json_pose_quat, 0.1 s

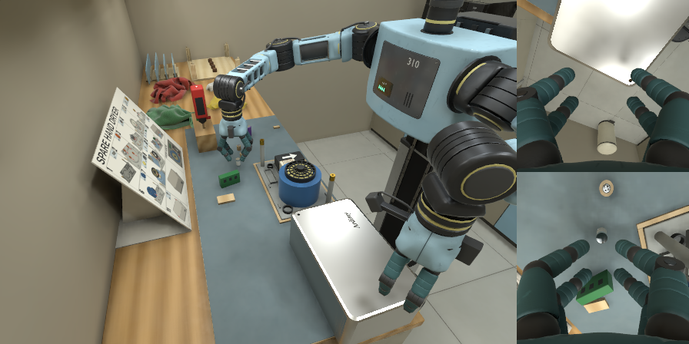R 533 -155 934, -1 0 -100, -94 35 1, 26, tips 19 -22 131, 19 21 131, -19 21 131, -19 -21 131. L 383 416 1042, 0 0 -100, -87 -49 0, 58, tips 18 37 131, 19 -37 131, -19 -37 131, -19 37 131. Base. Camera 656 580 1440, -20 -76 -62, -96 28 -3
{"right": {"position": [0.533, -0.155, 0.934], "rotation": [0.005, 0.568, -0.823, -0.004], "gripper": 0.026, "thumb": [0.019, -0.022, 0.131], "index": [0.019, 0.021, 0.131], "middle": [-0.019, 0.021, 0.131], "ring": [-0.019, -0.021, 0.131]}, "left": {"position": [0.383, 0.416, 1.042], "rotation": [0.000, 0.864, -0.504, -0.002], "gripper": 0.058, "thumb": [0.018, 0.037, 0.131], "index": [0.019, -0.037, 0.131], "middle": [-0.019, -0.037, 0.131], "ring": [-0.019, 0.037, 0.131]}, "base": [0.000, 0.000, 0.000]}

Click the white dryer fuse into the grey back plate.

{"right": {"position": [0.534, -0.155, 0.920], "rotation": [0.001, 0.568, -0.823, 0.000], "thumb": [0.019, -0.021, 0.131]}, "left": {"ring": [-0.019, 0.038, 0.132]}}
